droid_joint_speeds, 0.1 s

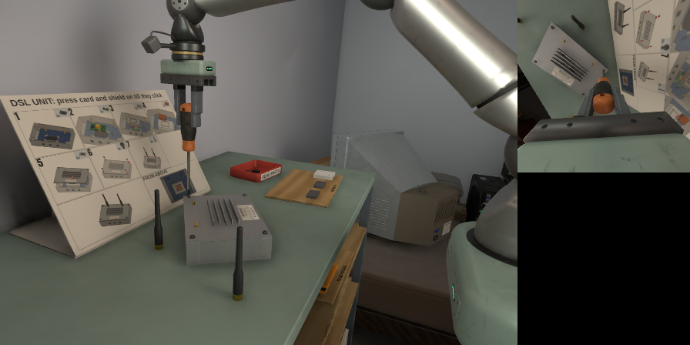R joints 10 42 26 65 -18 77 -69, 668 45 219, 0 0 -100, 99 -12 0, 31. Torso joints 475. Base. Camera 228 651 322, 39 -88 -28, -91 -42 4

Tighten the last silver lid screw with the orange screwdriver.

[-0.25, -0.07, -0.46, 0.01, 0.31, -0.03, 2.00, 0.80, 0.000, 0.000, 0.000, 0.00]
